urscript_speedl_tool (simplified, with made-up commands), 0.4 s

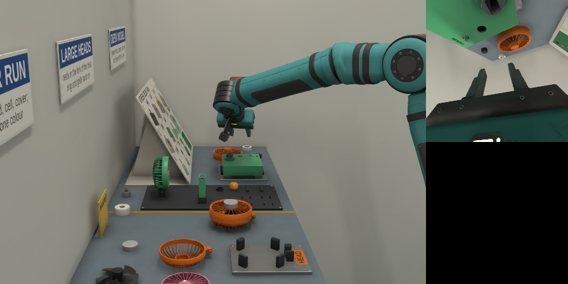R 92 395 1611, 19 64 74, -97 1 25, 46. Base. Camera 509, 0 26 97, 100 -1 0

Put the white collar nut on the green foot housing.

speedl(in_tool([-0.075, -0.048, 0.109, -0.70, 0.09, -0.61]), a=5)
rq_move(136)
set_base([0.000, 0.000, 0.000])
